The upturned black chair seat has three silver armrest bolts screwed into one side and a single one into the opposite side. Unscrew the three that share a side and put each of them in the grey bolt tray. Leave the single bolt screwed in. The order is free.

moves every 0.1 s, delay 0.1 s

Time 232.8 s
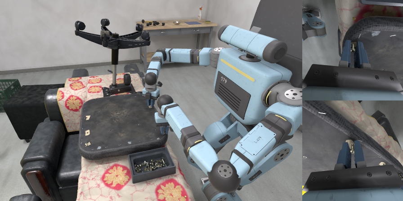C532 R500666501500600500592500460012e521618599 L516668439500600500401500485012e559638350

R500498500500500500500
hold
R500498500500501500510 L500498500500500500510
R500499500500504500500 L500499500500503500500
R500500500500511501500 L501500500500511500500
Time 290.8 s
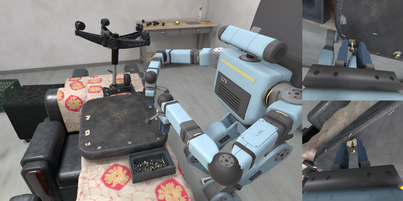C532 R500664501500600500463500407021e522621598 L516665439500600500481500598022e556625347

R500500500500553500500 L500500499500553499500
R500500500500553500500e500502499 L500500499500553499500
R500500500500552500500 L500500500500552500500
R500500500500552500500 L500500500500552500500
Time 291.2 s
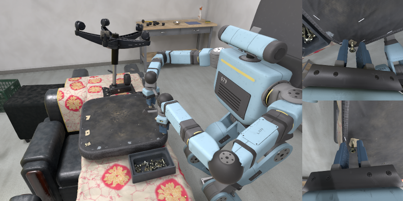C532 R500664501500600500407500463021e522622598 L516666438500600500559500581022e556622347

R500500500500553500500 L500500500500553500500e499491499
R500500500500553500500 L500500500500553500500
R500500500500549500479 L500500500500548500478
R500500500500530500500 L500500500501530500500
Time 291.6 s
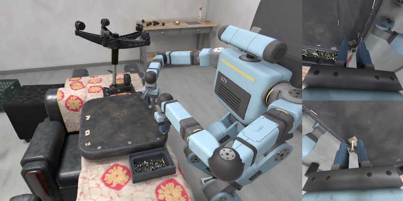C532 R500664501500600500409500542021e522625598 L516666439500600500599500513022e556619347

hold
R500500500500501500500 L500500500500501500500
R500500500500496500500 L500500500499496500500
R500500500500476500500 L500500500500477500500
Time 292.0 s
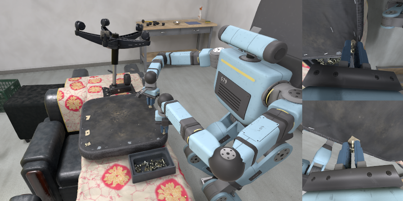C532 R500664501500600500418500557012e522625598 L516666439500600500600500496012e556618347

R500500500500456500500 L500500500500456500500
R500500500500448500500e499492501 L500500500500448500500
R500500500500446500500 L500500500500446500500
R500500500500446500500 L500500500501446500500
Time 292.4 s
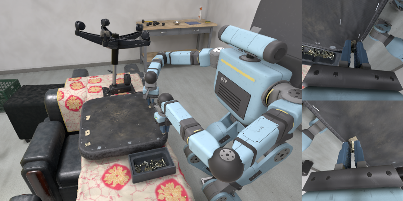C532 R500664501500600500400500494012e522623598 L516666439500600500581500558012e556621347

R500500500500447499500 L500500500501447500500
R500500500500447499500 L501500500500446500500e500503501
R500500500500446500500 L501499500500446500500
R500500500500446500500 L500499501500446500500
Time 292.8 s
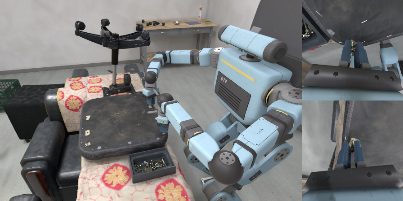C532 R500664501500600500437500422012e522621598 L516666438500600500511500599012e556623347

R500500500500446500500e499493500 L500499501500446500500
R500499500500446500500 L501499501501447500500
R500499500500447500500 L501498501501447500500
R500499500500447500500 L500498501500446500500
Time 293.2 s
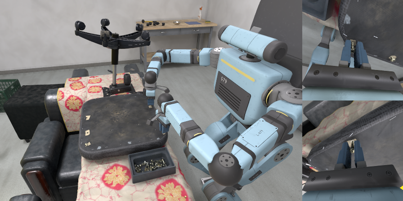C532 R500664501500600500516500401012e522619598 L516666438500600500434500575012e557627347

R500499501500446500500 L500498501500446500500
R500499501500446500500 L500498501500446500500
R500499500500450500500 L500500501500450500500
R500500500500470500500 L500500500500470500500
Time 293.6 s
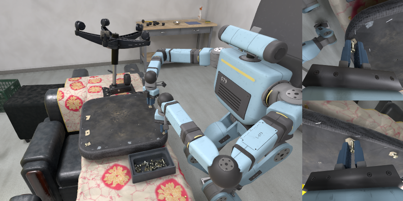C532 R500664501500600500583500445012e521618598 L516665438500600500400500501012e557631348

R500500500500490500500
L500500500500499500500
hold
hold
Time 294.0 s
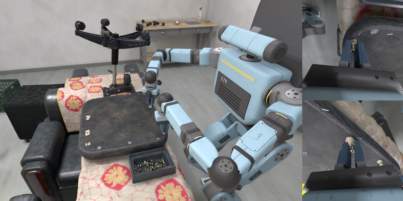C532 R500664501500600500592500461012e521618598 L516665438500600500401500484012e558632348

R500499500
R500498500
R500498500
hold
hold
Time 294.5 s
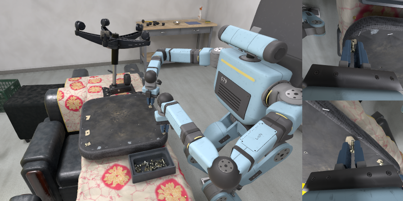C532 R500663501500600500592500460012e521617598 L516665438500600500401500484012e558632348

L499492497500505501500
L497484493500511503500
L493482486498521509500
L488484479496531516500
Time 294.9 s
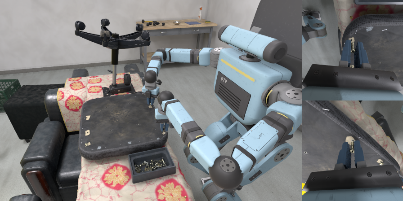C532 R500663501500600500592500460012e521617598 L514660435493600499400493503012e559628345

L484487473492538521500e517479472
Re500496500 L481490467488541524500e522479469
L480494464483541524500e527482467
L480498462479540524500e530485468
